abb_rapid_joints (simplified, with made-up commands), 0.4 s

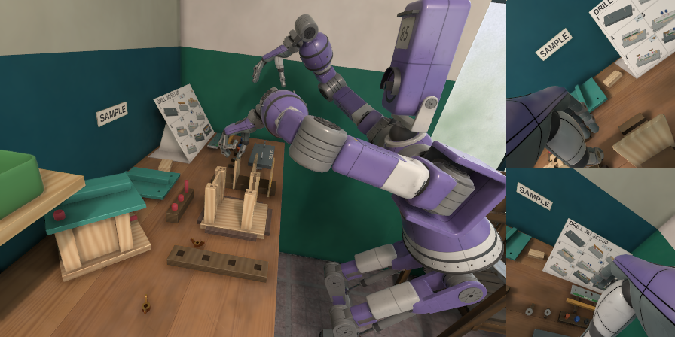R joints 151 54 -69 90 -103 109 -135, 527 -303 365, 0 0 -100, 97 -26 0, 96, tips 15 -12 123, 21 106 124, 4 106 125, -13 107 122. L joints 139 14 -93 89 66 -81 77, 602 -47 157, 5 1 -100, -100 2 -5, 22, tips 15 -28 125, 24 -65 126, 6 -65 126, -10 -40 66. Torso joints 310. Base. Camera 472 753 516, 6 -89 -45, -99 -12 11
T_ROB_R: MoveAbsJ [151.5,53.6,-68.7,90.3,-102.9,109.4,-135.0], v10, fine, tool0;
T_ROB_R: g_MoveTo 96.0;
T_ROB_R: Set_thumb [14.9,-12.0,123.1];
T_ROB_R: Set_index [21.1,105.7,124.2];
T_ROB_R: Set_middle [3.9,106.3,125.3];
T_ROB_R: Set_ring [-12.5,106.7,121.6];
T_ROB_L: MoveAbsJ [139.3,13.7,-93.3,88.9,65.9,-80.7,76.8], v10, fine, tool0;
T_ROB_L: g_MoveTo 22.0;
T_ROB_L: Set_thumb [15.1,-28.1,124.7];
T_ROB_L: Set_index [23.7,-65.1,125.6];
T_ROB_L: Set_middle [5.8,-65.1,125.5];
T_ROB_L: Set_ring [-9.9,-40.3,66.0];
Set_torso [309.8];
Set_base [0.0,0.0,0.0];

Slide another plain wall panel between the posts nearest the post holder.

T_ROB_L: MoveAbsJ [138.7,4.1,-93.7,82.7,65.1,-81.6,81.4], v200, fine, tool0;
T_ROB_L: g_MoveTo 22.4;
T_ROB_L: Set_thumb [15.3,-28.1,124.7];
T_ROB_L: Set_middle [5.1,-64.8,125.6];
T_ROB_L: Set_ring [-9.9,-40.3,66.2];
Set_base [0.0,0.1,0.0];
